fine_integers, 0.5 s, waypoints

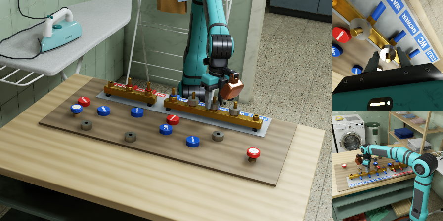R 547 323 84, 0 0 -100, -92 38 0, 49. Base. Camera 2171 1005 1004, -77 -42 -48, -50 86 6
54713,32287,8406,-17408,26118,9,4924,0,0,0

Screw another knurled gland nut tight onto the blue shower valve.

54708,32260,8407,-29109,11791,-2,4924,5,-7,-4
